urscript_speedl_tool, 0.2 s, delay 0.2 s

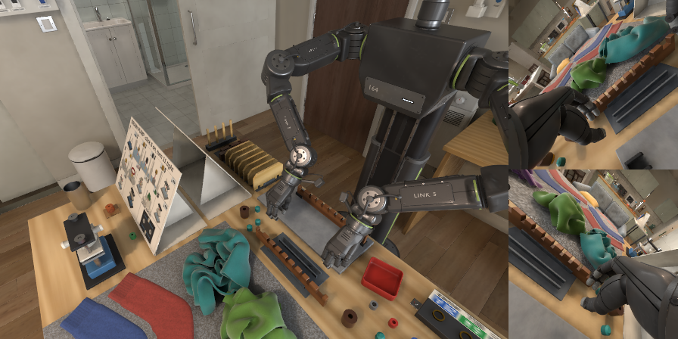R 66 649 546, 0 100 0, -79 0 -61, 21, tips 13 22 105, 19 56 106, 5 56 106, -8 34 56, -18 33 50. L 198 649 388, 0 100 0, 79 0 61, 22, tips 13 -22 105, 20 -57 106, 5 -56 105, -9 -34 55, -18 -32 49. Base. Camera 734, -1 65 76, 100 2 0

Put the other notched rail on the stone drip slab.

speedl(in_tool([0.010, 0.051, 0.141, 0.01, 0.00, -0.01]), a=5) # right
rq_move(188) # right
set_thumb([0.000, 0.000, 0.000]) # right
set_index([0.000, 0.000, 0.000]) # right
set_middle([0.000, 0.000, 0.000]) # right
set_ring([0.000, 0.000, 0.000]) # right
set_little([0.000, 0.000, 0.000]) # right
speedl(in_tool([-0.008, -0.060, 0.141, 0.00, 0.00, 0.00]), a=5) # left
rq_move(187) # left
set_thumb([0.000, 0.000, 0.000]) # left
set_index([0.000, 0.000, 0.000]) # left
set_middle([0.000, 0.000, 0.000]) # left
set_ring([0.000, 0.000, 0.000]) # left
set_little([0.000, 0.000, 0.000]) # left
set_base([0.000, 0.000, 0.00])
